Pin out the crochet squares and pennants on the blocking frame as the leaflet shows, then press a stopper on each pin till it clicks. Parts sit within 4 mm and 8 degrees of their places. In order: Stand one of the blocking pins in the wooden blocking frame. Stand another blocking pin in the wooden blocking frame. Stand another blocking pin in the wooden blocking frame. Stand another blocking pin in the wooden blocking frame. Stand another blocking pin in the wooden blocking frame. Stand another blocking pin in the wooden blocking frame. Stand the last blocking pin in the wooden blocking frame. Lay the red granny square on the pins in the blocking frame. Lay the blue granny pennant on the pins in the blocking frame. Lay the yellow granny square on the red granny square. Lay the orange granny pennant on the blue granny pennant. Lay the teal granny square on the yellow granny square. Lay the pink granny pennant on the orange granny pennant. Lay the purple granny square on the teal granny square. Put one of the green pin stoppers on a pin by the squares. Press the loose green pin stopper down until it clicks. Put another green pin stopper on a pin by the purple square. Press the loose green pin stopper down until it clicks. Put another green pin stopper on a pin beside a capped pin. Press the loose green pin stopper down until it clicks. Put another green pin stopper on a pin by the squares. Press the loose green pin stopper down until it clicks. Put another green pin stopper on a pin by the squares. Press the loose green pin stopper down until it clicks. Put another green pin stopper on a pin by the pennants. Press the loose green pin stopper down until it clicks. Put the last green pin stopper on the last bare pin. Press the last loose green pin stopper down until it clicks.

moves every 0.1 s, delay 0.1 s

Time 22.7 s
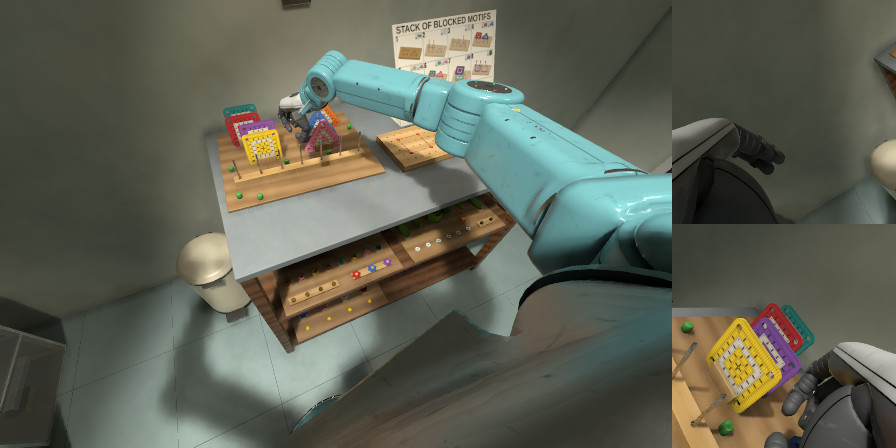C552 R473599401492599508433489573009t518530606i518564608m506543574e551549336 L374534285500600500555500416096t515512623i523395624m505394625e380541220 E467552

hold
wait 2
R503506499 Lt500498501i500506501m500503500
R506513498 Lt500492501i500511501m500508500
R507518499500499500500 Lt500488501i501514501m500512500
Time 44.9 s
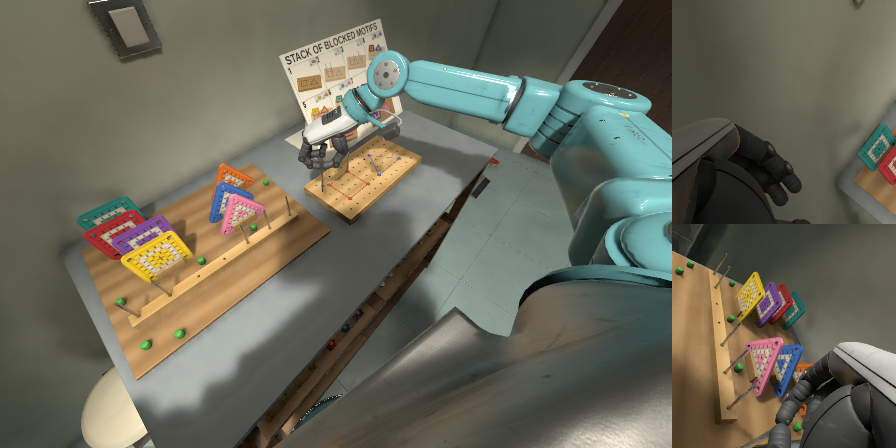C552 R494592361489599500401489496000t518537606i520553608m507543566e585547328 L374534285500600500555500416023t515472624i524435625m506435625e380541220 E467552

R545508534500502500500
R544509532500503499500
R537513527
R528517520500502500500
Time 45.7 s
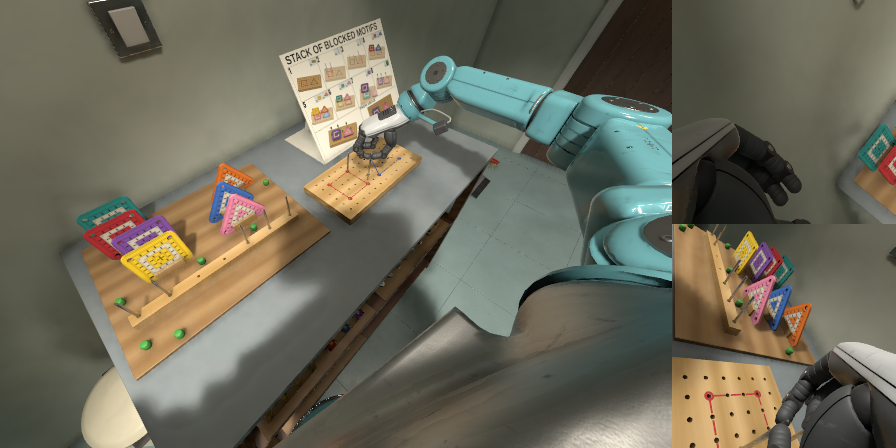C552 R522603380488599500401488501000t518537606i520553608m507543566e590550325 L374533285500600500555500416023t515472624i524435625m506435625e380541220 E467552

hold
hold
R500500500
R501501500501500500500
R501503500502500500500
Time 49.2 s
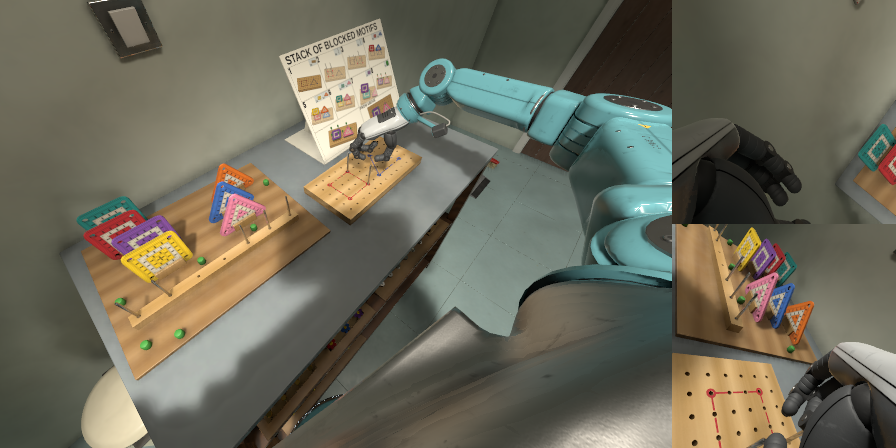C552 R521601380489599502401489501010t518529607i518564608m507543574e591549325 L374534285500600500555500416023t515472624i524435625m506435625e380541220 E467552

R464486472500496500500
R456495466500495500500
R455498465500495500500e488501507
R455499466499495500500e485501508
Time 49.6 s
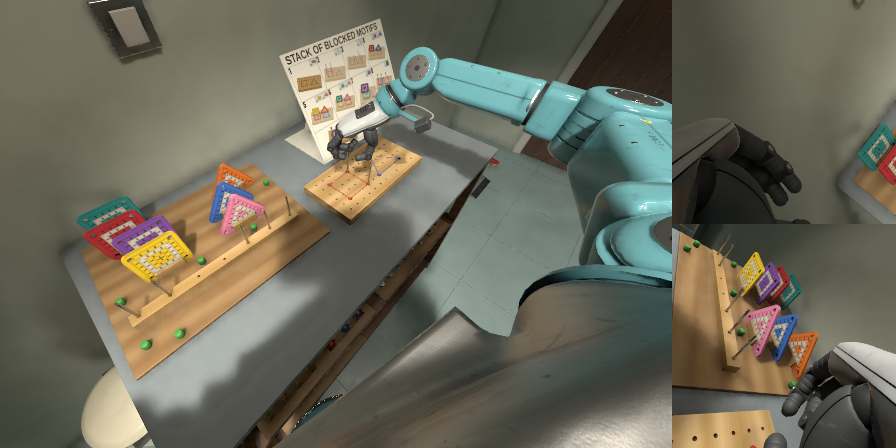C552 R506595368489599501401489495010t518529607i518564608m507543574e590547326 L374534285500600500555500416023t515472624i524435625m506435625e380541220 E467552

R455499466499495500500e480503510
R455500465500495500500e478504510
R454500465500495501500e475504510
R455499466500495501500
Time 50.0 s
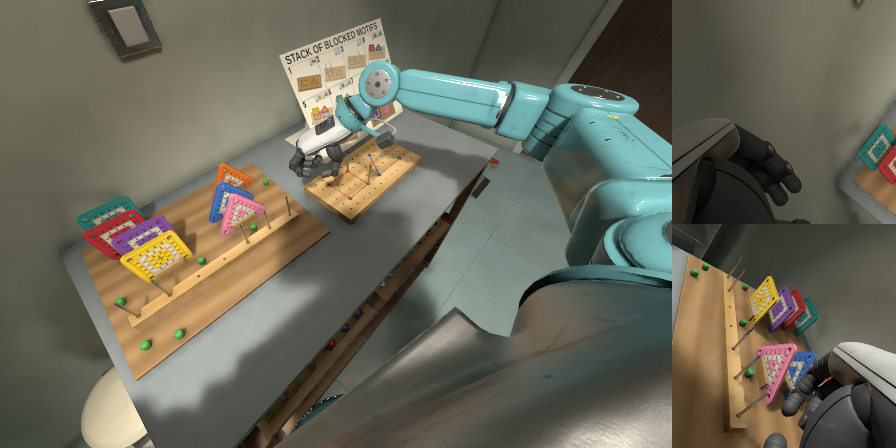C552 R487594354489599500401490488010t518529607i518564608m507543574e582548329 L374533285500600500555500416023t515472624i524435625m506435625e380541220 E467552

R455499466500495500500
R455499465500495500500
R455499465499495500500
R455500465499495501500e460502506
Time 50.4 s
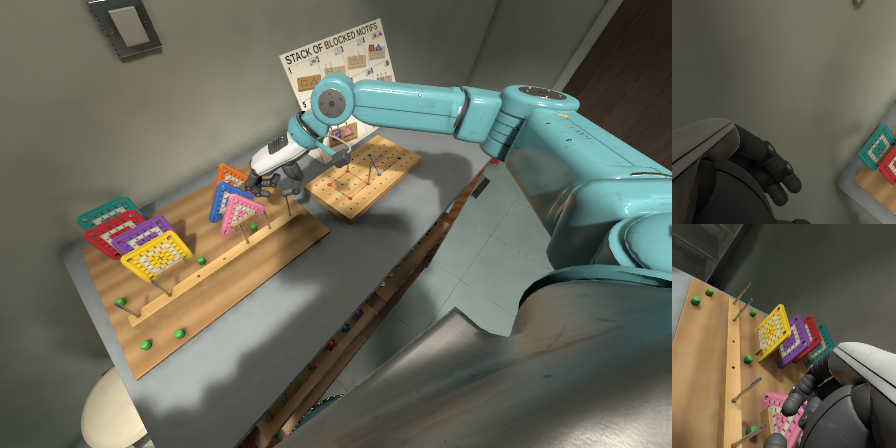C552 R468594339489599499402489481010t518529607i518564608m507543574e568550334 L374533285500600500555500416023t515472624i524435625m506435625e380541220 E467552

R455500466500496501500
R455499466500496500500
R455499466500495500500
R455499466500495501500
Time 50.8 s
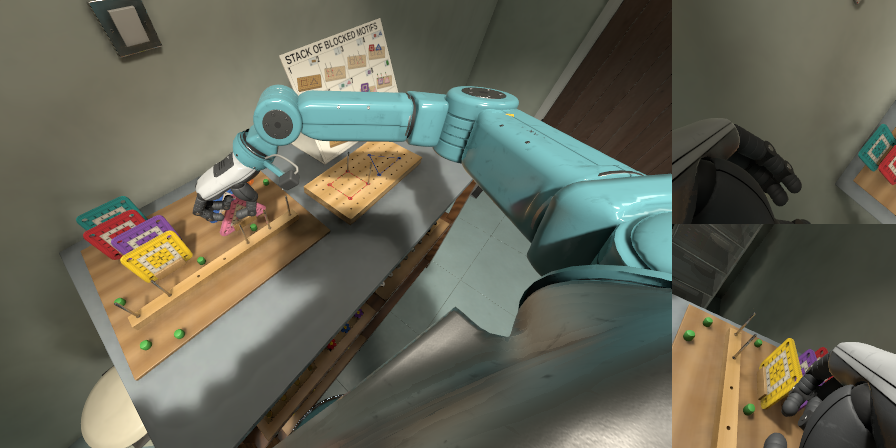C552 R448594324490599498404489475010t518529607i518564608m507543574e550551335 L374533285500600500555500416023t515472624i524435625m506435625e380541220 E467552

R455499465500495501500
R455499465500495500500e452498488
R456501466500495500500e453497485
R460505469500496501500
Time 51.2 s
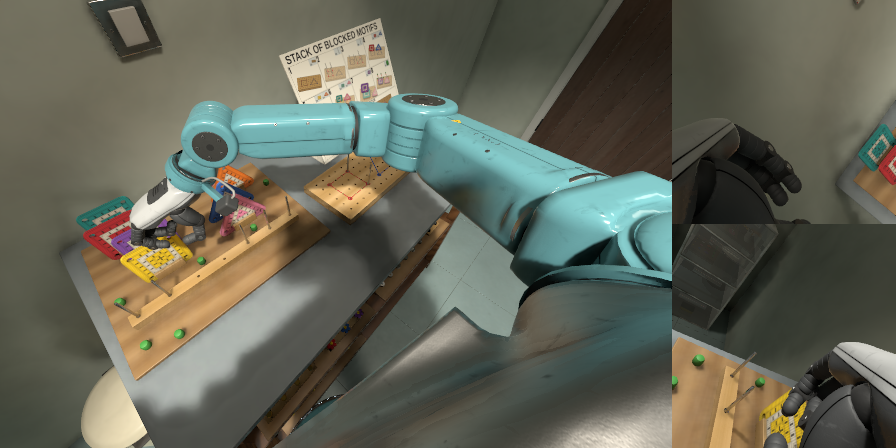C552 R429594310490599497406490467010t518529607i518564608m507543574e529552332 L374533285500600500555500416023t515472624i524435625m506435625e380541220 E467552

R466511474500497501500
R479516484
R490518493
R498513498
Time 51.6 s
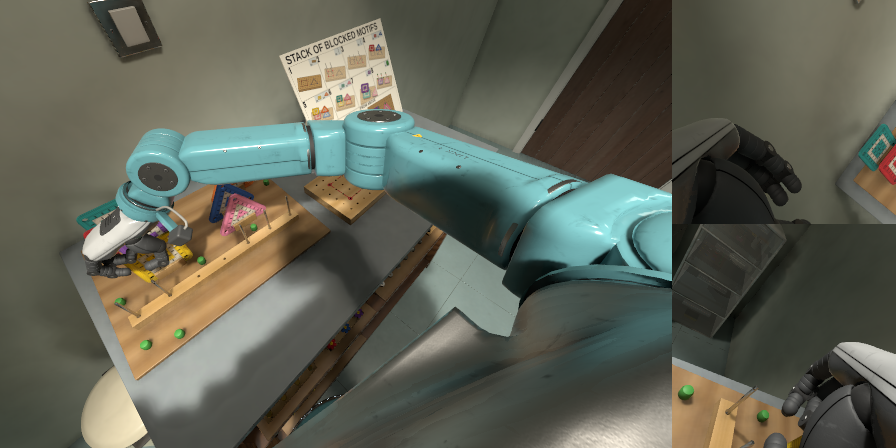C552 R417599301490599496407489464010t518529607i518564608m507543574e515554325 L374533285500600500555500416023t515472624i524435625m506435625e380541220 E467552

R500505500
R500500500500499500500
hold
hold
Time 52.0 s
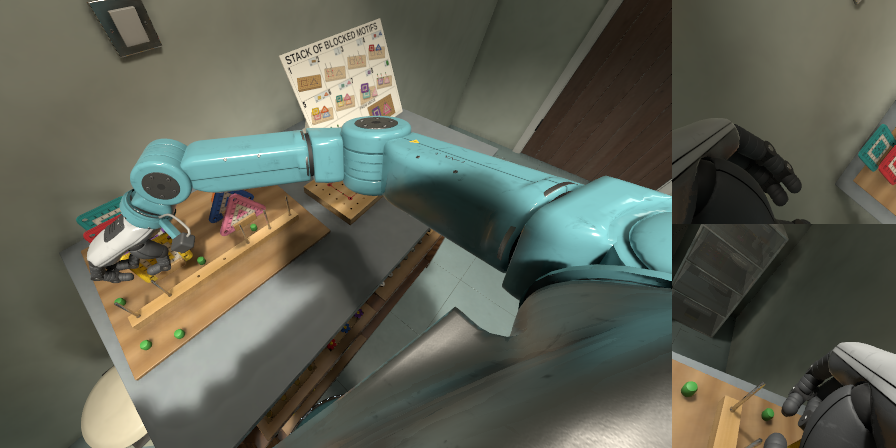C552 R417601300490599496408489463010t518529607i518564608m507543574e514555324 L374533285500600500555500416023t515472624i524435625m506435625e380541220 E467552

R500509501
R501519501t500503500i500497500
R501523500t500505500i501495500
R500519500
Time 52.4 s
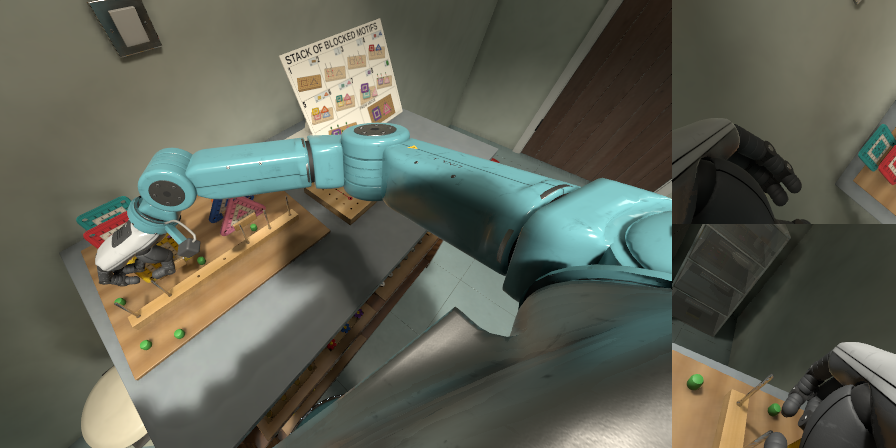C552 R417606300490599496408489463008t518530607i518563608m507543574e514558323 L374533285500600500555500416023t515472624i524435625m506435625e380541220 E467552

R500512500i500497500
Rt500502500
Rt500498499i500499499
Rt500500499i501497499m500500498
Rt500503500i501495500m499500500
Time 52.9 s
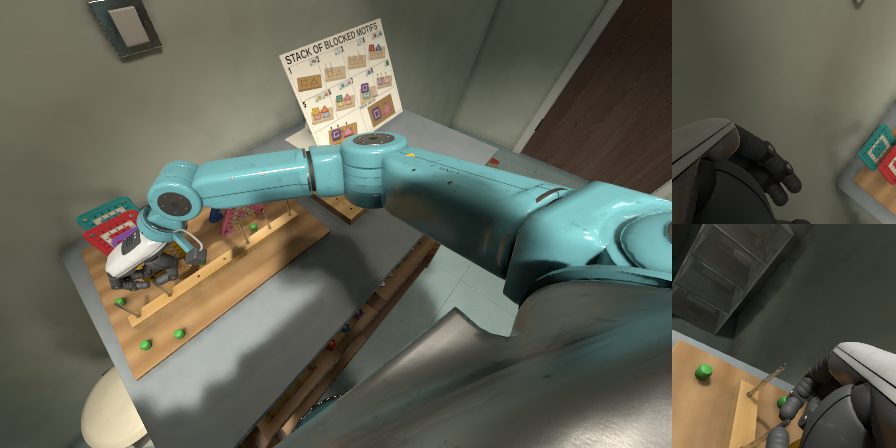C552 R417610300490599496408489463002t518534607i518559608m507543574e514560322 L374533285500600500555500416023t515472624i524435625m506435625e380541220 E467552

hold
Rt500504500i500495500
Rt500503500i500496500
Rt500499499i500499499
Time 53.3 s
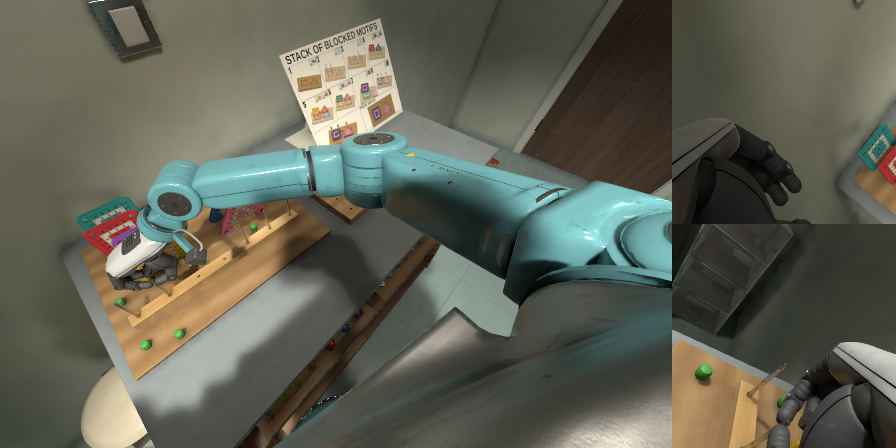C552 R417610300490599496408489463000t518536607i519554608m506543574e514560322 L374533285500600500555500416023t515472624i524435625m506435625e380541220 E467552

Rt500501498i500498498m500501498
Rm501500497
Rt500503499i500497499m501500497
Rm500500497
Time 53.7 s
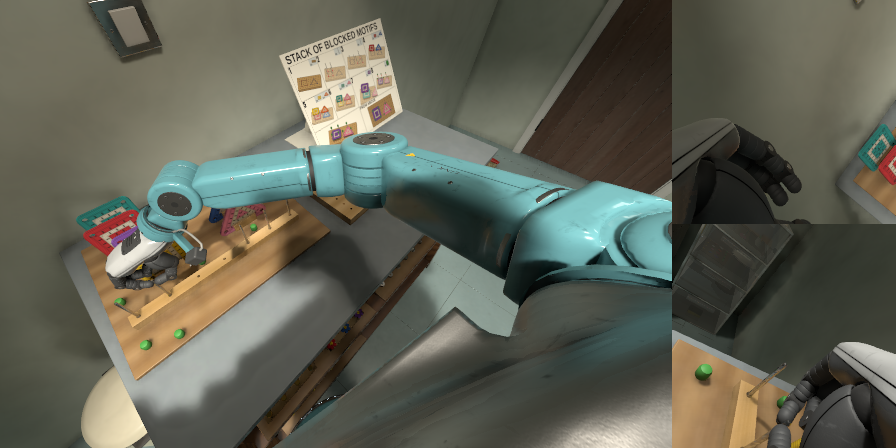C552 R417610301490599496408489463000t518536606i519553607m506543572e514560322 L374533285500600500555500416023t515472624i524435625m506435625e380541220 E467552

Rm500500497
R500498500m500500497
R500490500i501497499
R500480500500501501500m500501498e501487505
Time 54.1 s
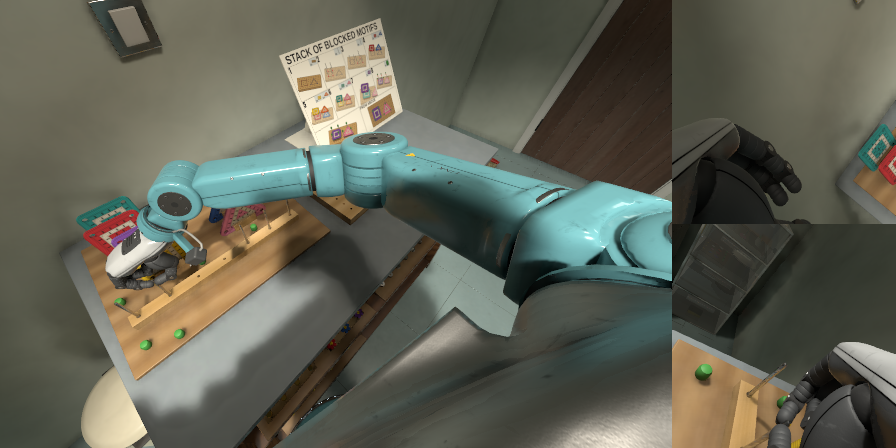C552 R417610300490599496408489463000t518537606i519553608m507543568e514560322 L374533285500600500555500416023t515472624i524435625m506435625e380541220 E467552

R501470500
R505464502
R520471511500502499500
R537483519500504499500
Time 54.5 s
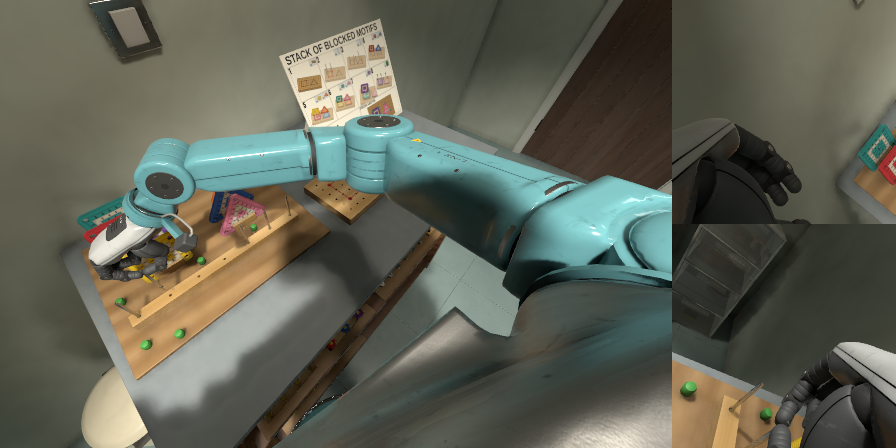C552 R418599301489599496407488464000t518536606i520552608m507544566e515554325 L374534285500600500555500416023t515472624i524435625m506435625e380541220 E467552

R547494524500505500500
R550499525500506500500e553498518
R550502526499506500500e554497514
R550502527499506500500
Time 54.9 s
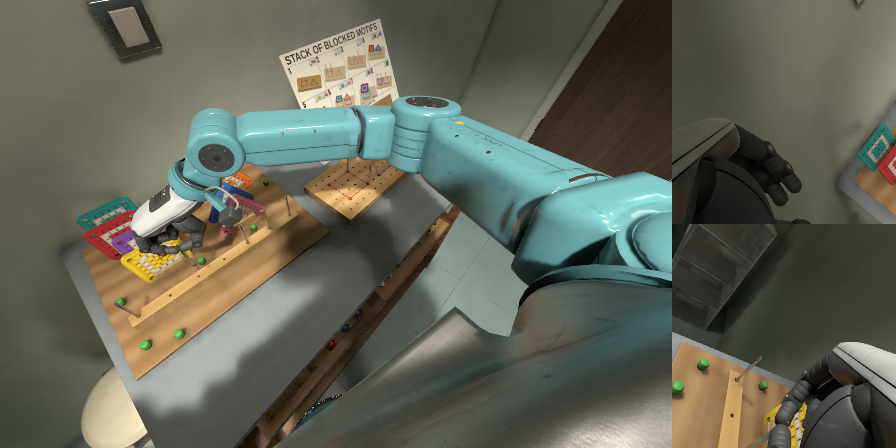C552 R435594310488599498405488471000t518536606i520552608m507544566e534552333 L374534285500600500555500416023t515472624i524435625m506435625e380541220 E467552

R549502530499506499500
R546502532500505499500
R543502535500505499500
R542502537500506499500
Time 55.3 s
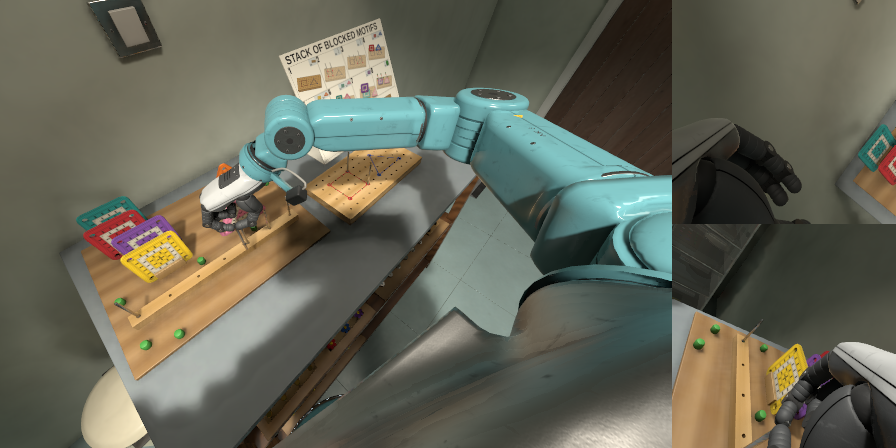C552 R456595322488599498403488479000t518536606i520552608m507544566e556551335 L374533285500600500555500416023t515472624i524435625m506435625e380541220 E467552

R539502541500506500500
R536502543500505500500e531493494
R532502546500505500500
R530501548500506500500
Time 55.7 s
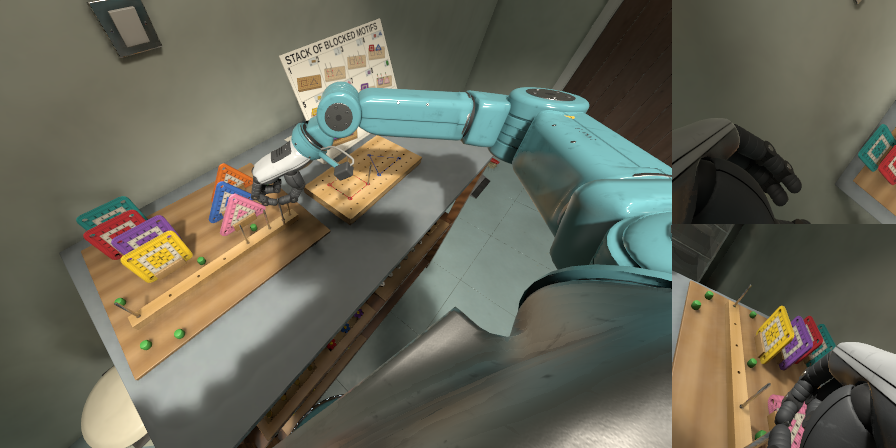C552 R473596339488599499402488487000t518536606i520552608m507544566e572550333 L374533285500600500555500416023t515472624i524435625m506435625e380541220 E467552

R529501549500506499500
R528501549500505499500
R527501549500505500500
R526503547500505500500
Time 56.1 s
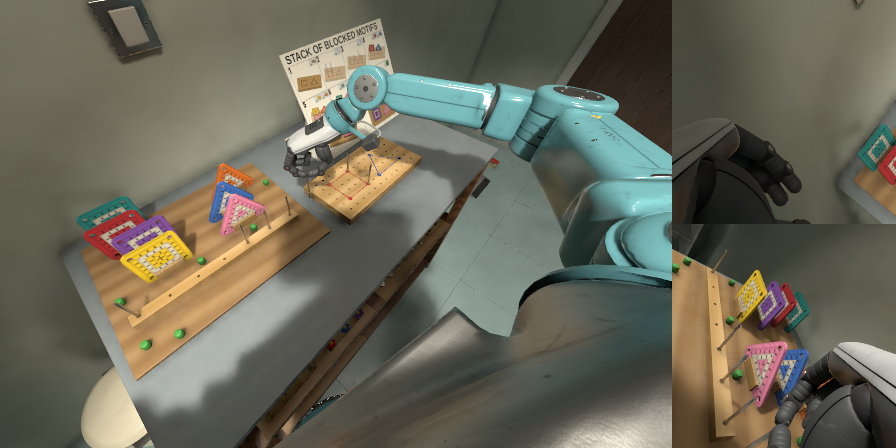C552 R485596360488599500401488495000t518536606i520552608m507544566e578549331 L374533285500600500555500416023t515472624i524435625m506435625e380541220 E467552

R522507540500505500500
R517513531
R510518518501502499500e495503501
R504518508
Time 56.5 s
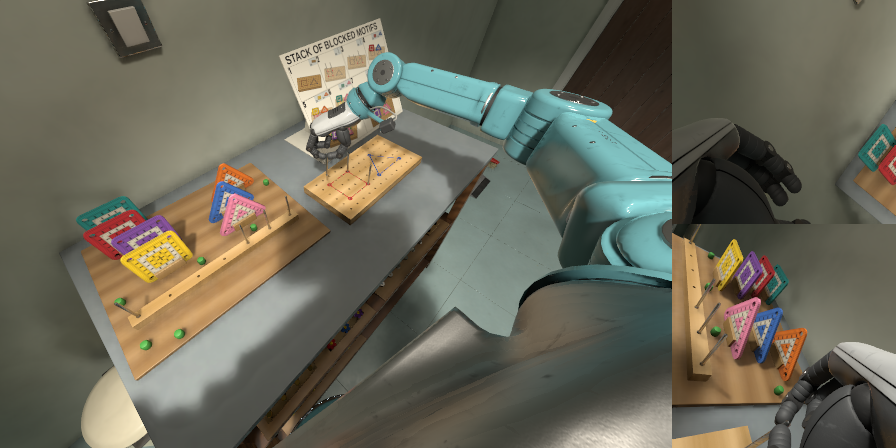C552 R495599377488599500401488501000t518536606i520552608m507544566e576551331 L374533285500600500555500416023t515472624i524435625m506435625e380541220 E467552

R500511502
hold
hold
hold
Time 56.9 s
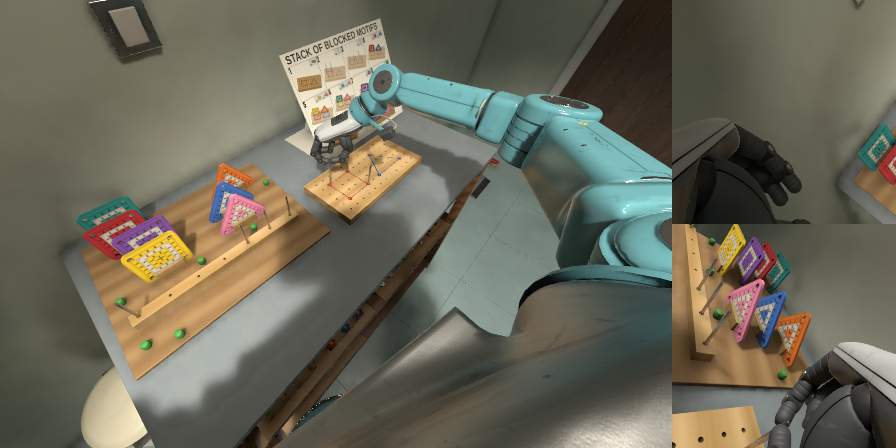C552 R496604379488599501401488502000t517536606i520552608m507544566e575552331 L374533285500600500555500416023t515472624i524435625m506435625e380541220 E467552

R500501501
R499503501500500501500
R498505501
R499505501500500501500
R500506500
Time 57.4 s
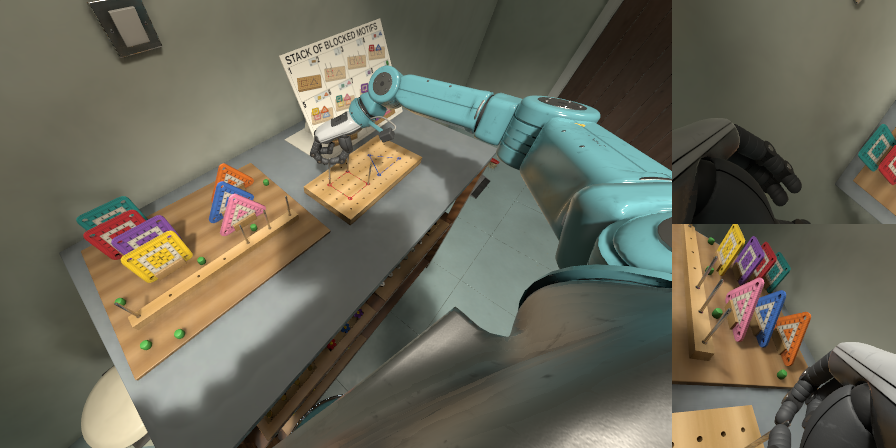C552 R495605379488599501401488502000t517536606i520552608m507544566e575553331 L374533285500600500555500416023t515472624i524435625m506435625e380541220 E467552

R500506500
R500506500
R500506500
R500506500
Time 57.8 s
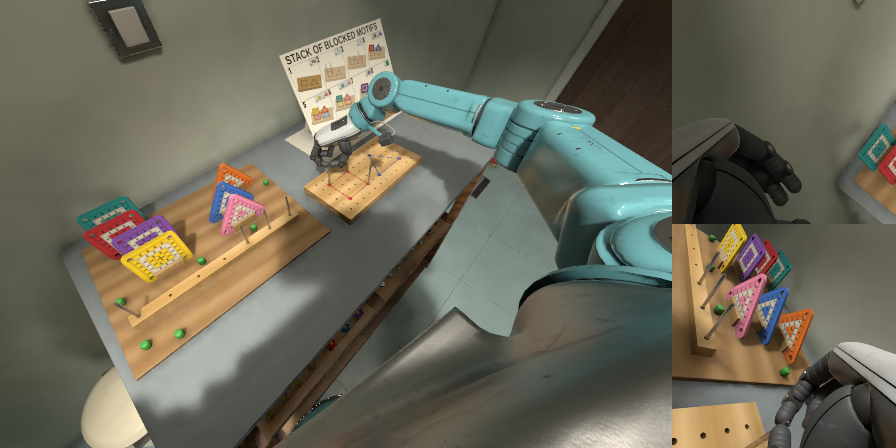C552 R495608379487599501401487502000t517536606i520552608m507544566e574554331 L374533285500600500555500416023t515472624i524435625m506435625e380541220 E467552

R500506500
R500506500
R499504500
hold
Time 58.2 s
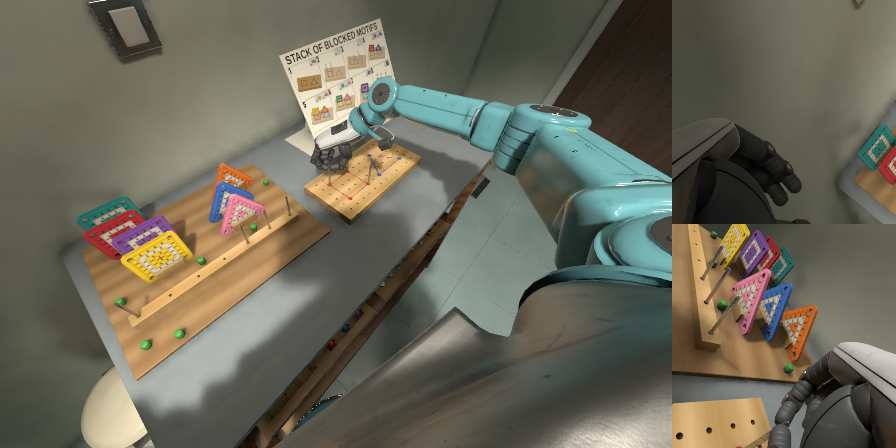C552 R495610379487599501401487502000t517536606i520552608m507544566e574555331 L374533285500600500555500416023t515472624i524435625m506435625e380541220 E467552

R500500500
hold
hold
Rt501501500i500499499
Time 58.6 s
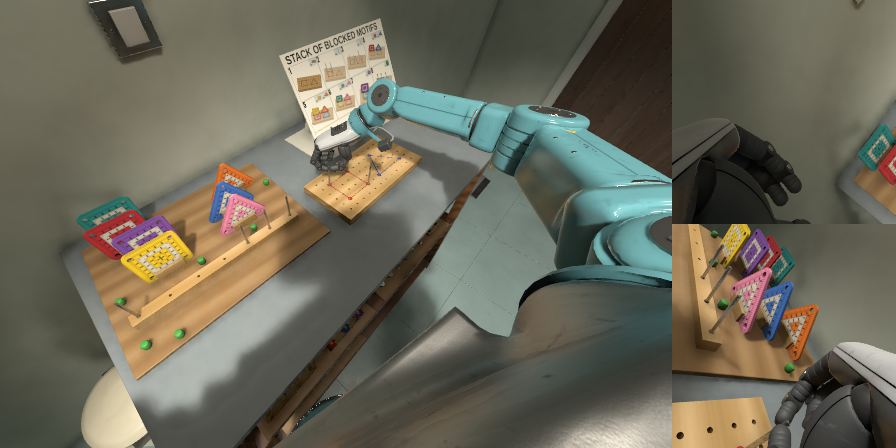C552 R495611379487599501401487502000t517536606i520552608m507544566e574555331 L374533285500600500555500416023t515472624i524435625m506435625e380541220 E467552

Rt500499500i500499500
Ri500501500
Rt500498500i500502500
Rt500498500i500503500
Rt500497500i500503500
Rt500492501i499510500m500499503
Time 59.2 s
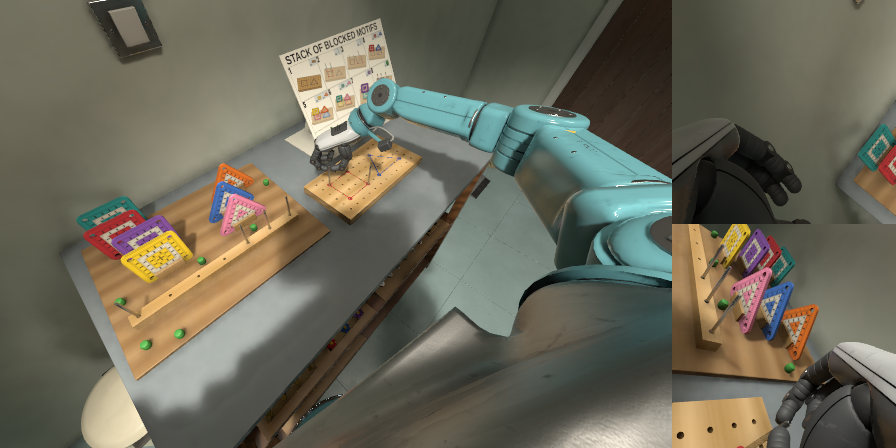C552 R495611379487599501401487502000t518534606i520555608m507544566e574555331 L374533285500600500555500416023t515472624i524435625m506435625e380541220 E467552

Rt500494501m500499505
Rt500498500i498507500m500500506
Rm500500505
hold
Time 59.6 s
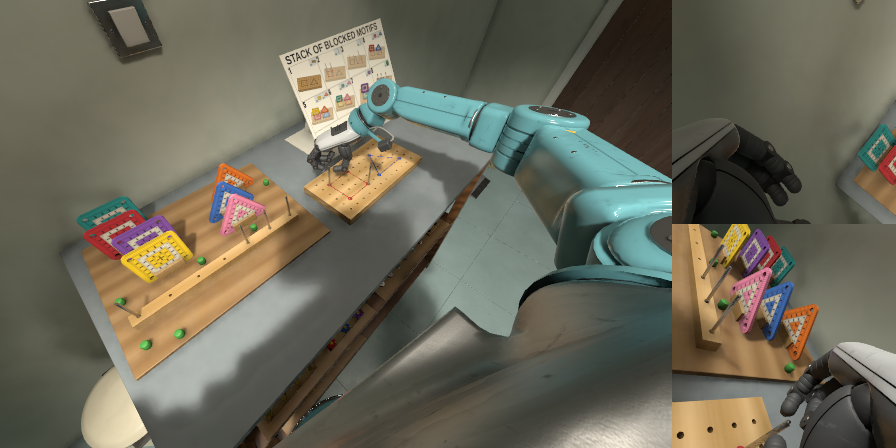C552 R495611379487599501401487502011t517528607i518564608m507543571e574555331 L374533285500600500555500416023t515472624i524435625m506435625e380541220 E467552

hold
R500491500
R500480500
R499468499
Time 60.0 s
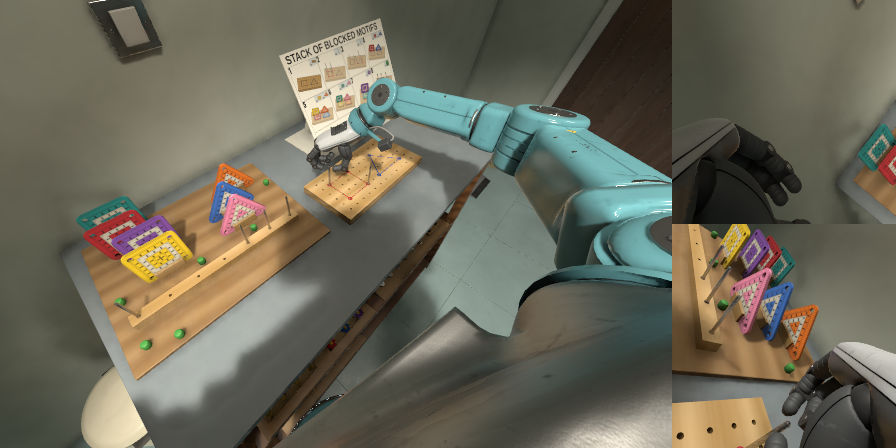C552 R495609379487599501401487502010t518529607i517565608m507543574e574555331 L374533285500600500555500416023t515472624i524435625m506435625e380541220 E467552

R495464495
R483471483500498500500e500487503
R470484470499496500500e494492504
R463494463499495500500e489497504
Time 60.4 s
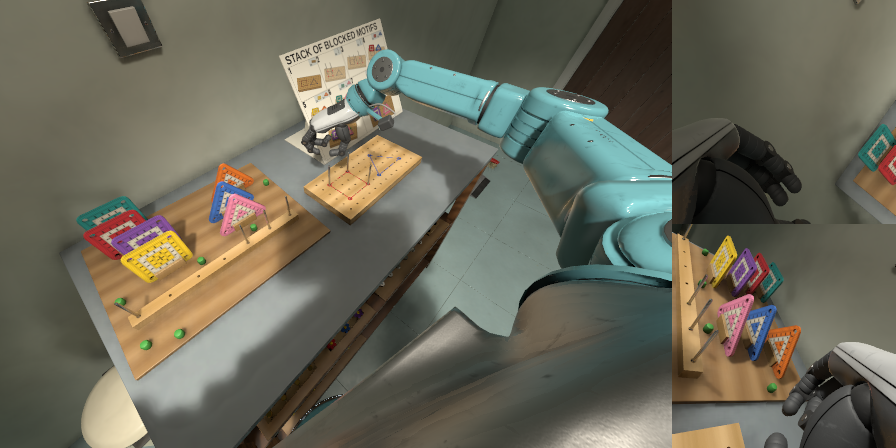C552 R492596376487599501401487501010t518529607i517565608m507543574e575550332 L374533285500600500555500416023t515472624i524435625m506435625e380541220 E467552

R461498461500495500500
R461499461500495500500
R461499461500495500500
R461500461500495500500
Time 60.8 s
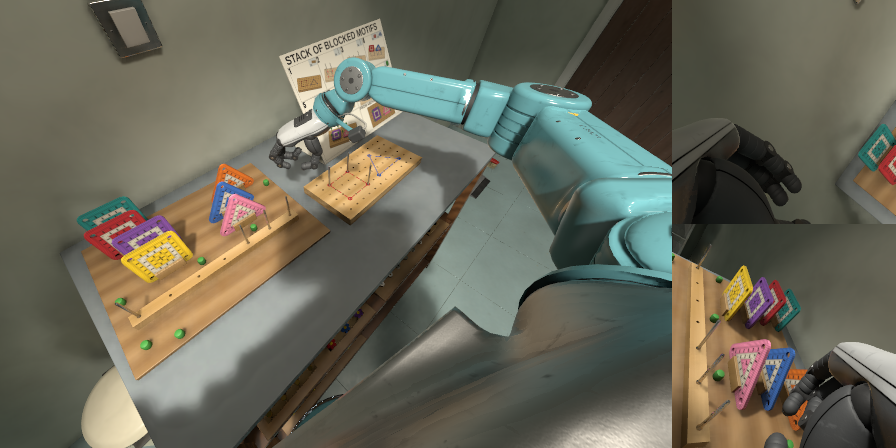C552 R476595360488599500401488494010t518529607i517565608m507543574e570549333 L374534285500600500555500416023t515472624i524435625m506435625e380541220 E467552

R461499461500495500500e474499505
R461499461500495500500e471498504
R462499461500495500500e468500503
R462499461500495500500e466501501
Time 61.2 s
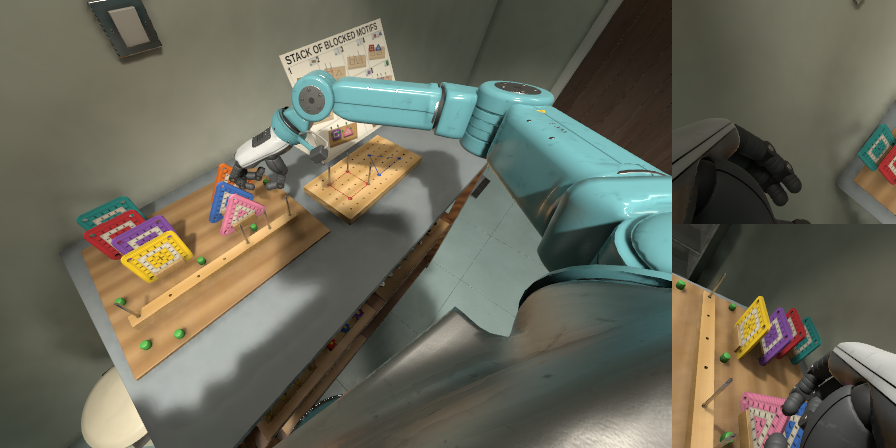C552 R459594344488599499402488487010t518529607i517565608m507543574e559549335 L374533285500600500555500416023t515472624i524435625m506435625e380541220 E467552

R462500461500494500500e464501499
R461499461500495500500e462501497
R461499461500495500500e460501495
R461499461500495500500e460500493
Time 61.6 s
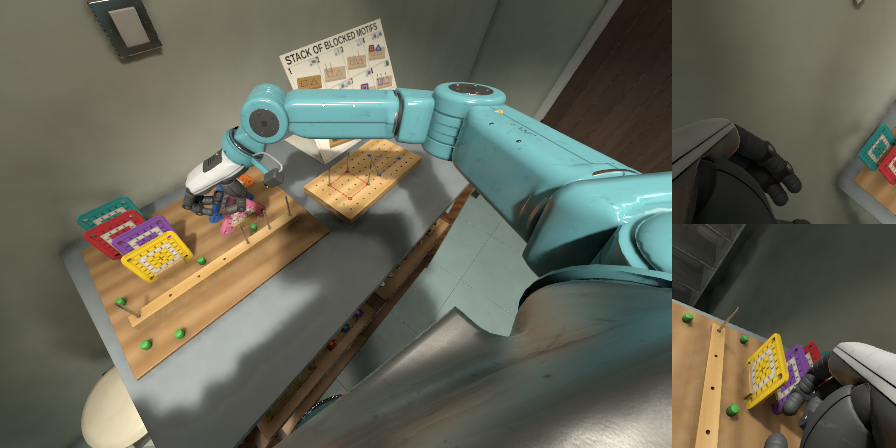C552 R443594327489599498403489479010t518529607i517565608m507543574e543550335 L374534285500600500555500416023t515472624i524435625m506435625e380541220 E467552

R461499462500495501500e459500490
R461499462500495501500e459500486
R462499461500495500500e458499483
R462499461500495500500e458499480
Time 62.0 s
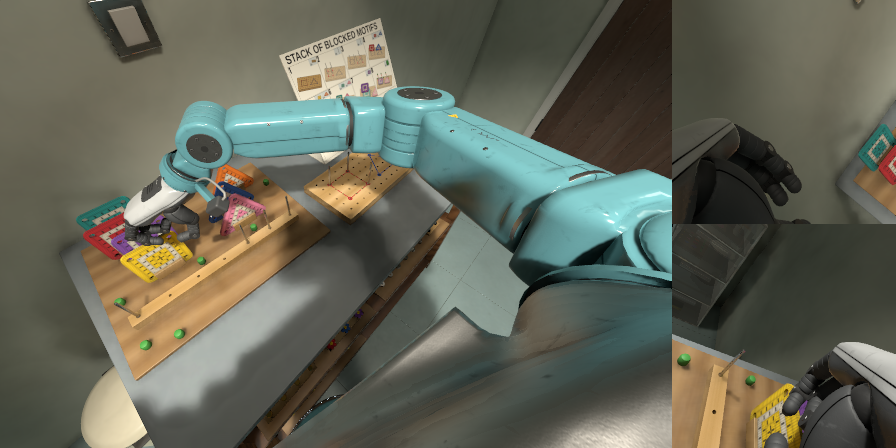C552 R426594311489599497405488472010t518529607i517565608m507543574e525550331 L374533285500600500555500416023t515472624i524435625m506435625e380541220 E467552

R462500462500495500500e459500477
R465505466500496500500e462502475
R472511471500497501500e470505477
R483517482500498501500
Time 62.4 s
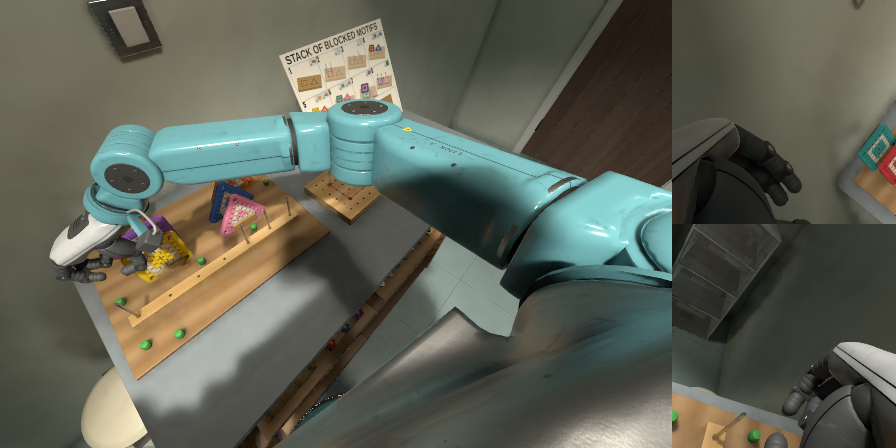C552 R411594295490599496407489465010t518529607i517565608m507543574e508550321 L374533285500600500555500416023t515472624i524435625m506435625e380541220 E467552

R493518493
R498512499
R499504500
hold
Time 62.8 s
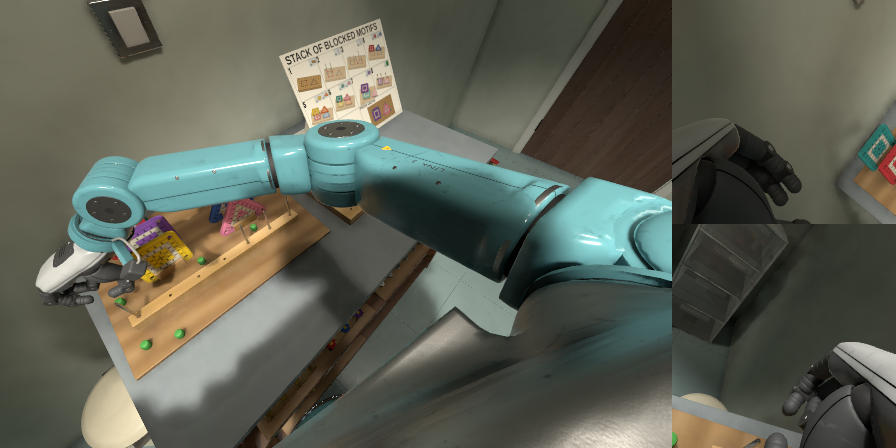C552 R406601290490599496407489464010t518529607i517565608m507543574e503553316 L374534285500600500555500416023t515472624i524435625m506435625e380541220 E467552

hold
R501510500
R501520500t500503500i501496500
R501524500t500505500i501494500
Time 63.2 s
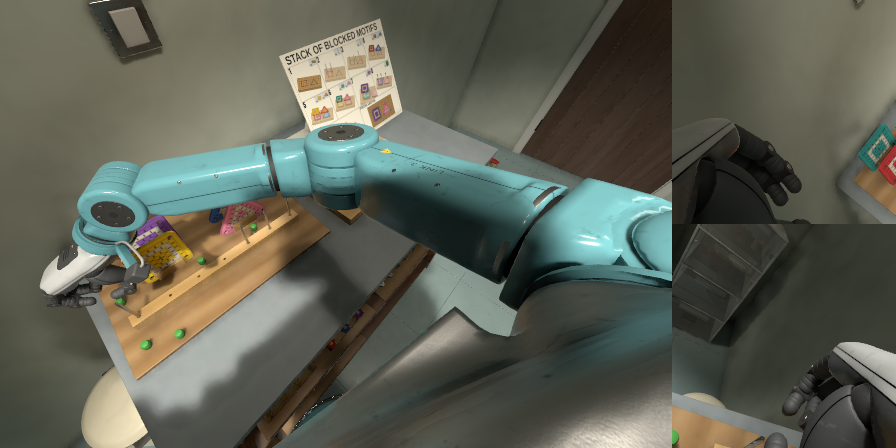C552 R406604290490599496407489464010t518529607i517565608m507543574e503554316 L374534285500600500555500416023t515472624i524435625m506435625e380541220 E467552

R500520500
R500513500i500497499
hold
Rt500499500
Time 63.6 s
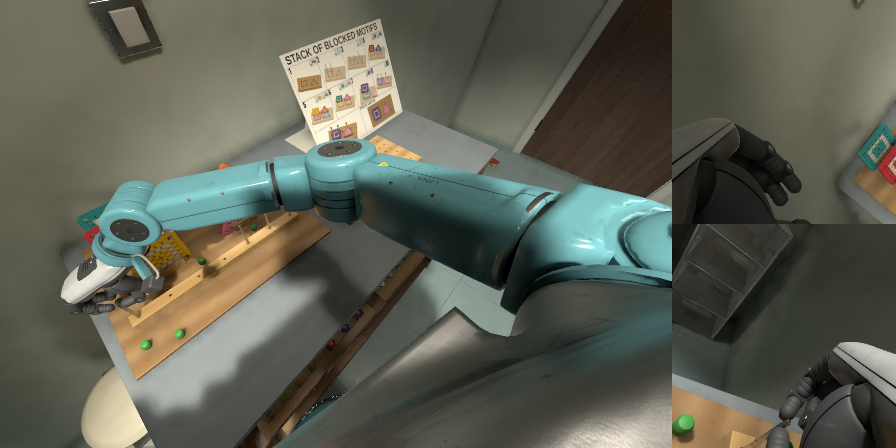C552 R406611290490599496407489464002t518534607i518559608m507543574e503559314 L374534285500600500555500416023t515472624i524435625m506435625e380541220 E467552

Rt500499499i500497499m500500499
Rt500500499i500498500m500500501
Rt500504500i501495500
hold
Rt500504500i500495500
Rt500498500i499500500
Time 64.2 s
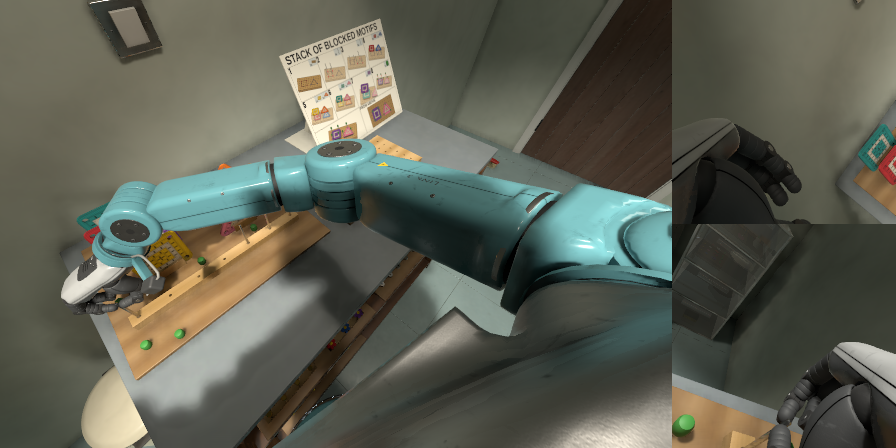C552 R406611290489599496407489464000t518537607i519554608m507543575e503559314 L374534285500600500555500416023t515472624i524435625m506435625e380541220 E467552

Rt500500499i500499499m500500499
Ri500498498m500500497
Rt500502499
Rt500502499i500498499m500500497
Rm500500497
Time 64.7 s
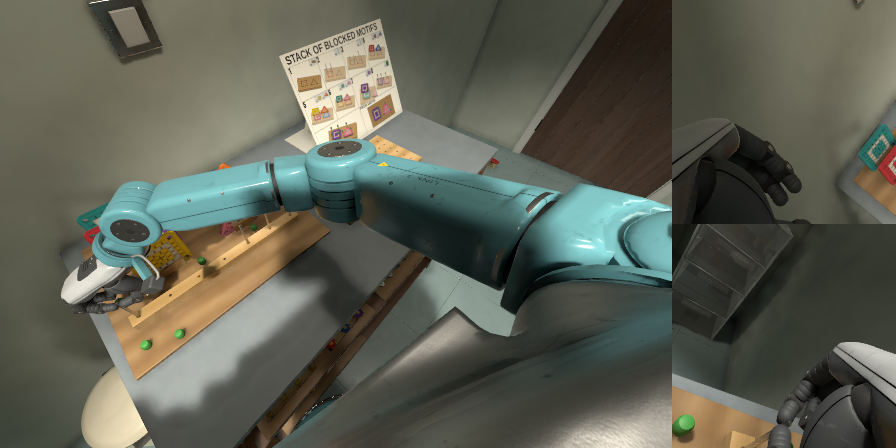C552 R406611290489599496407489464000t517536606i519553607m507543572e503559314 L374534285500600500555500416023t515472624i524435625m506435625e380541220 E467552

Rm500500497
Rm500500497
R500498500m500500497
R500490500
R500480500
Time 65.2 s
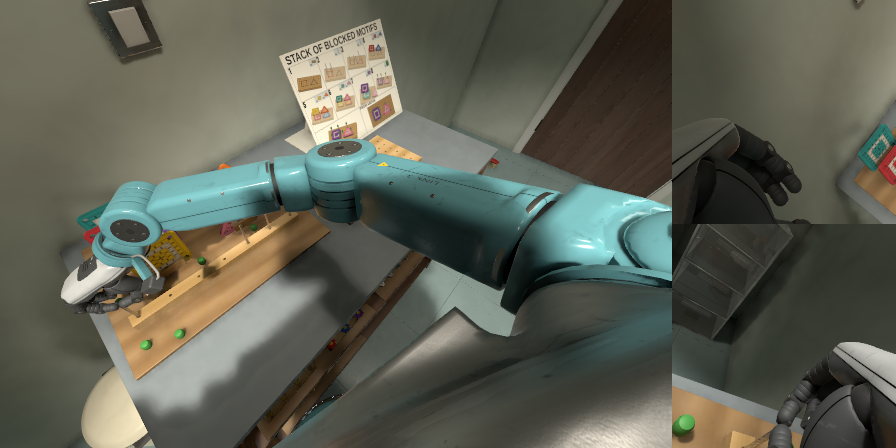C552 R406610290489599496407489464000t517536606i519553607m507544568e503558314 L374534285500600500555500416023t515472624i524435625m506435625e380541220 E467552

R501469501
R505464504e504478511
R519471515500502500500
R534483525500503500500
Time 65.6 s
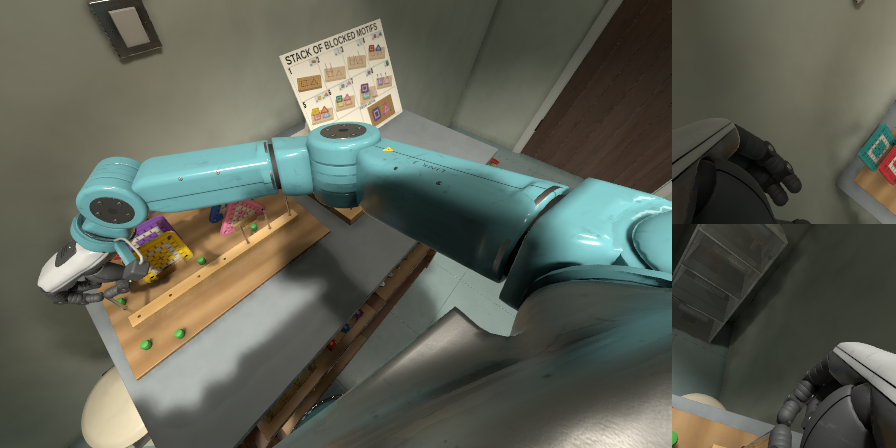C552 R407599291489599496407489464000t517536606i519553607m507543567e504552318 L374534285500600500555500416023t515472624i524435625m506435625e380541220 E467552

R543493532499504500500
R545499534499505499500
R546502535500505499500t501502499e548499522
R546502534500505499500e549497518
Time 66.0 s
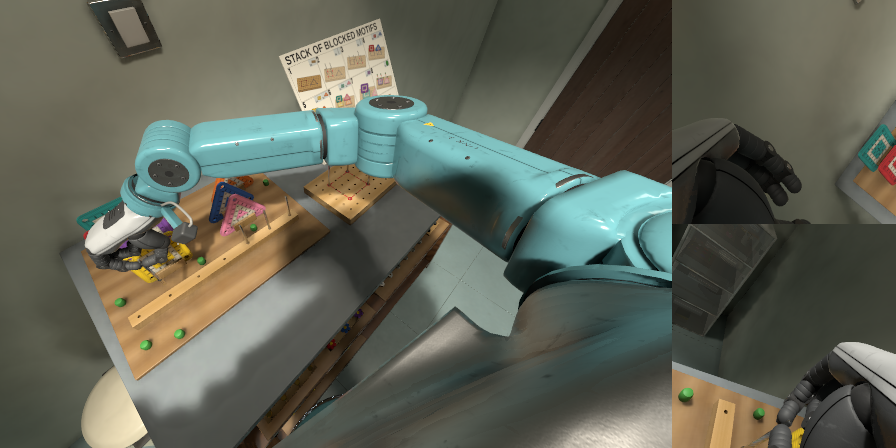C552 R423594303489599496405488470000t517536606i519553607m507543567e521551329 L374534285500600500555500416023t515472624i524435625m506435625e380541220 E467552

R546501534500505500500e549498514
R545501534500505500500
R545502535500505499500
R545502534499505499500
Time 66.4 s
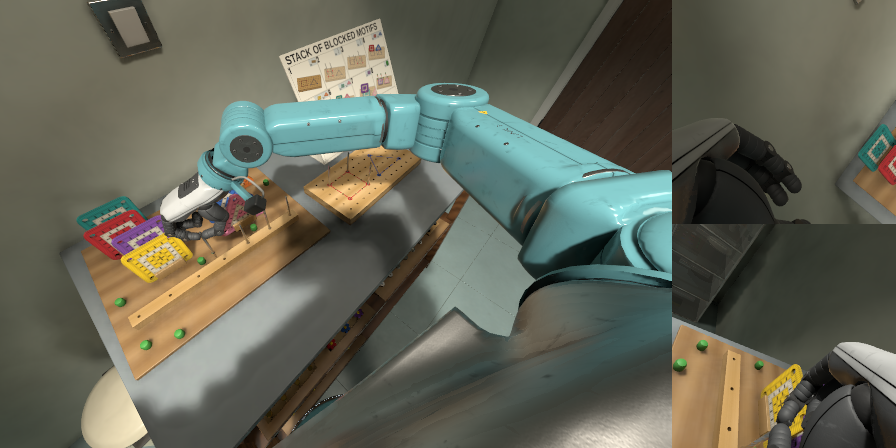C552 R443595317488599498403488477000t518537606i519553607m507543567e542550335 L374533285500600500555500416023t515472624i524435625m506435625e380541220 E467552

R546502534499504499500
R546501534500504499500e545495497
R545501534500505499500e543494495
R545501534500505500500e541496492
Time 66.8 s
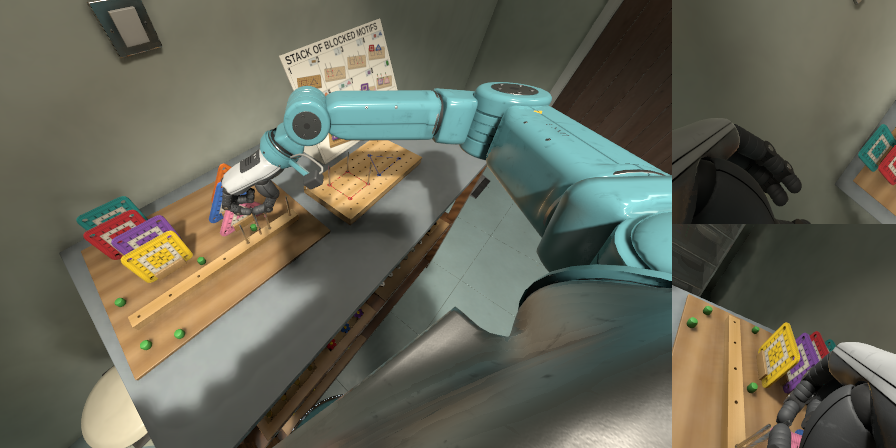C552 R462595332489599498402489483000t518537606i519553607m507543567e562549335 L374533285500600500555500416023t515472624i524435625m506435625e380541220 E467552

R545502534500505500500e538496490
R545501535500505500500e535495489
R545501534500505499500e531495489
R545501534500505499500e527495489
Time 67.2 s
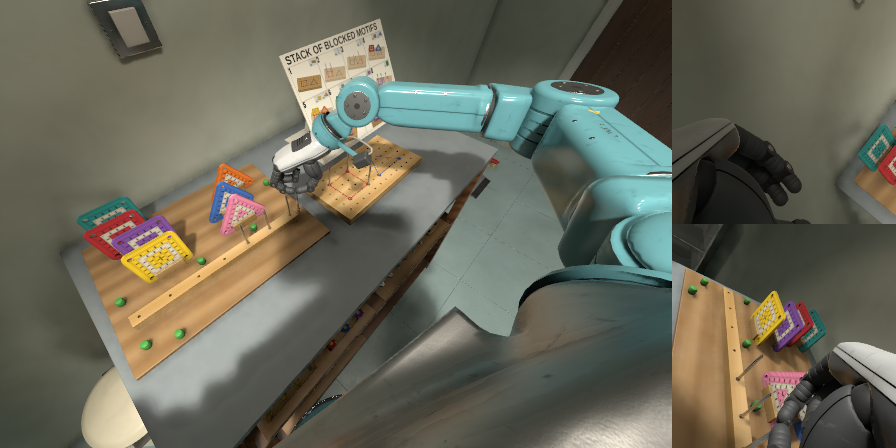C552 R481596346488599499401488491000t518537606i519553607m507543567e579547331 L374533285500600500555500416023t515472624i524435625m506435625e380541220 E467552

R545501534500505500500
R544503533500505500500
R538507529500504499500
R529513522500503499500
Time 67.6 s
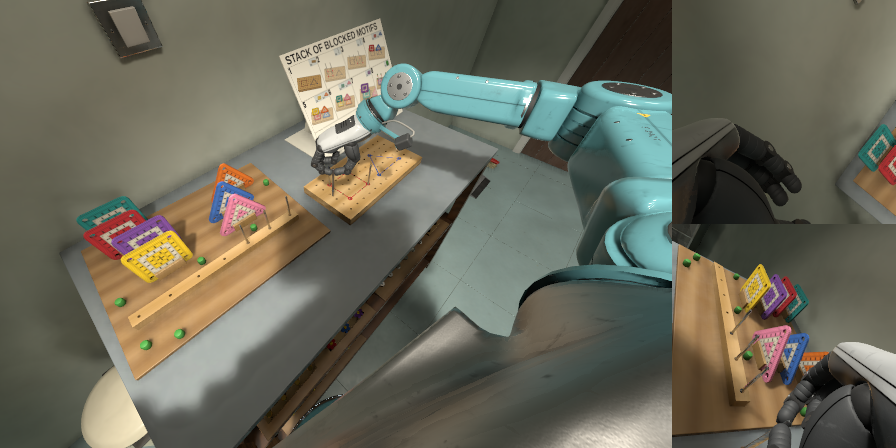C552 R500596361488599500401488498000t518537606i519553607m507543567e590546326 L374533285500600500555500416023t515472624i524435625m506435625e380541220 E467552

R516517513500502500500
R507518506
R502512501
R500505500
